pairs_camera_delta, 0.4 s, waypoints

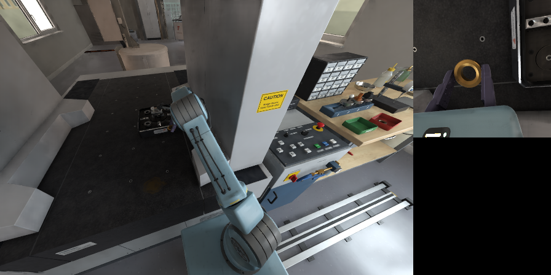R -211 -76 815, -47 75 47, -37 -65 67, 45. Base. Camera 635, 0 -72 -70

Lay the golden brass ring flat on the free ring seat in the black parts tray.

position x=-1 y=-50 z=+53 rotation rx=+0.4 ry=+18.4 rz=+18.4 grip=-9
